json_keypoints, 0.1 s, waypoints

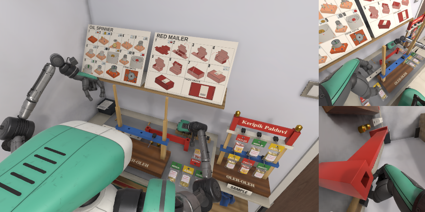R 679 -300 45, 58 -16 -80, 26 97 -1, 15, tips 15 26 125, 15 67 126, 7 43 74, -10 40 66, -21 39 60. L 493 164 396, -30 -30 -91, -85 51 12, 44, tips 15 -17 125, 23 -77 126, 6 -76 126, -10 -40 66, -21 -39 60. Base. Camera -146 -213 841, 80 8 -59, 12 -99 3
{"right": {"points": [610.1, -281.3, 141.4, 674.9, -316.9, 45.3, 683.8, -283.4, 45.1], "thumb": [15.3, 25.6, 124.7], "index": [15.0, 67.2, 125.9], "middle": [6.6, 43.3, 73.9], "ring": [-10.2, 39.9, 66.2], "little": [-21.3, 39.4, 59.6]}, "left": {"points": [529.3, 199.7, 504.8, 465.6, 180.7, 399.9, 520.0, 147.8, 392.3], "thumb": [14.9, -17.4, 124.6], "index": [23.3, -76.7, 125.7], "middle": [6.5, -76.2, 125.7], "ring": [-10.0, -40.0, 65.9], "little": [-21.2, -39.3, 59.6]}, "base": [0.0, 0.0, 0.000]}

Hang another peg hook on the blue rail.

{"right": {"points": [609.7, -281.9, 141.4, 676.0, -312.8, 45.4, 682.7, -287.9, 45.5], "thumb": [14.4, 30.7, 124.7], "index": [16.0, 60.2, 125.9], "middle": [5.7, 43.4, 73.4], "ring": [-10.3, 40.7, 65.7], "little": [-20.9, 39.4, 59.7]}, "left": {"points": [528.8, 199.9, 504.6, 465.5, 180.8, 399.5, 519.9, 148.4, 392.0], "thumb": [15.0, -17.6, 124.6], "index": [23.3, -76.8, 125.7], "middle": [6.4, -75.8, 125.6], "ring": [-10.1, -39.9, 65.8], "little": [-21.7, -39.4, 59.2]}, "base": [0.1, 0.2, 0.000]}
